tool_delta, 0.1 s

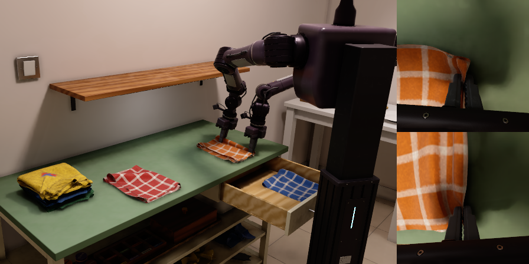R 279 692 1750, -11 99 1, 68 7 73, 3. L 147 691 1879, -20 98 9, 68 7 73, 6. Base. Camera 1492, 1 33 94, 100 -4 0

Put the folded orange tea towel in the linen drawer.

R500499497499500500501 L500499496500500500501 B500500500
